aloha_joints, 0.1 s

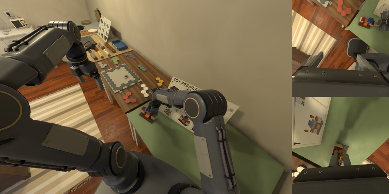R joints -43 68 -4 73 -14 53 130, 445 153 83, 0 0 -100, -98 -19 0, 14. L joints 25 -10 -1 91 -18 90 -28, 285 439 401, 0 0 -100, 0 -100 0, 110. Torso joints 553. Base. Camera 42 35 763, 59 27 -76, 42 -91 0
[0.439, -0.174, -0.018, 1.585, -0.316, 1.571, -0.482, 1.00, -0.757, 1.192, -0.070, 1.278, -0.247, 0.922, 2.277, 0.13, 0.553, 0.000, 0.000, 0.000]

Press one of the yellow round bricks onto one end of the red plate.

[0.439, -0.174, -0.018, 1.585, -0.316, 1.571, -0.482, 1.00, -0.753, 1.205, -0.072, 1.272, -0.247, 0.914, 2.275, 0.00, 0.553, 0.000, 0.000, 0.000]
